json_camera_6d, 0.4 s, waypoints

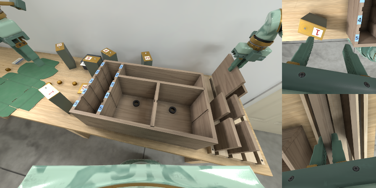R 471 -128 514, -2 58 81, 98 18 -10, 12. L -378 -120 354, 1 58 82, 88 38 -28, 58. Base. Head 0 54. Camera 547, 0 -58 -81
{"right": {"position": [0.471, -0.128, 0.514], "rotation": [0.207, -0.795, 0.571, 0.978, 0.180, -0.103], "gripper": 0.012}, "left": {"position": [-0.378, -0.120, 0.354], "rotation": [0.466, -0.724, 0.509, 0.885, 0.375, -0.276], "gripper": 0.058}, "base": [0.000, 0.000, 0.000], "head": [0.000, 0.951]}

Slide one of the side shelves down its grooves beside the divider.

{"right": {"position": [0.458, -0.180, 0.435], "rotation": [0.193, -0.797, 0.572, 0.981, 0.170, -0.095], "gripper": 0.000}, "left": {"position": [-0.378, -0.120, 0.354], "rotation": [0.466, -0.724, 0.508, 0.885, 0.375, -0.277], "gripper": 0.058}, "base": [0.000, 0.000, 0.000], "head": [0.000, 0.951]}
